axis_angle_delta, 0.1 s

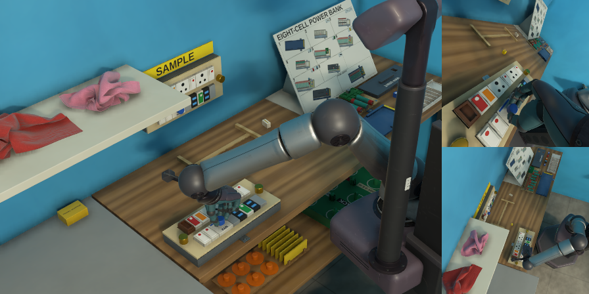R 298 405 71, 0 0 -100, 48 -88 0, 16, tips 15 30 124, 24 61 125, 6 62 124, -10 42 56, -22 42 51. Base. Camera -785 955 1148, 73 -38 -57, -50 -87 -5

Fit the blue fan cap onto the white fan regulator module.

position: 0.0 0.0 -0.4; gripper: 0.2; thumb: 0.2 1.3 -0.4; index: -0.1 -0.7 -0.2; middle: 0.0 -0.4 -0.2; ring: 0.0 0.0 0.0; little: 0.0 0.0 0.0
base: 0.0 0.0 0.0
